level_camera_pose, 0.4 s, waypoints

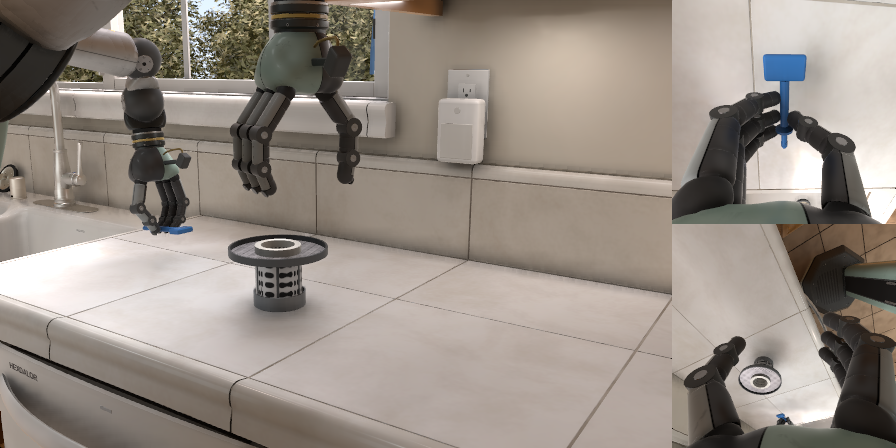R -37 113 739, 0 100 -1, -85 0 -53, 89, tips 0 -56 145, 23 51 147, 0 51 147, -23 50 146. L -332 295 1277, 11 99 -12, -60 -3 -80, 6, tips 0 13 143, 23 -13 146, 0 -11 145, -23 -13 146. Base. Camera 357, 0 22 97, 100 0 0
R491528435500600499415500447089t500500500i500500500m500500500r500500500 L417574569511599488440497420006t500500500i500500500m500500500r500500500 B500500500

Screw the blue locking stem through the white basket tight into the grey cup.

R472526456500600499475499403061t500511500i500481500m500481500r500481500 L425567546537584461434494425000t500489495i500505498m500504498r500508498
